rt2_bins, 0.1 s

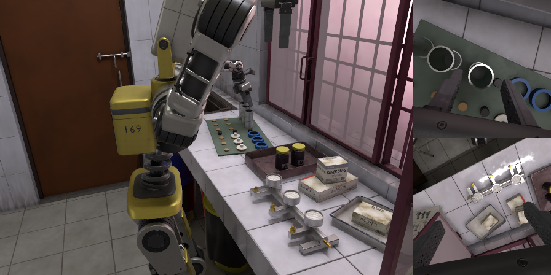R 303 -157 1396, 0 0 -100, 0 100 0, 110. L 437 657 975, 34 7 -94, 21 -98 1, 54. Base. Camera 40 -963 1506, 10 91 -40, 99 -12 -4

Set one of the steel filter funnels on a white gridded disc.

0 128 128 128 128 128 128 0 128 127 115 128 128 128 129 128 128 128
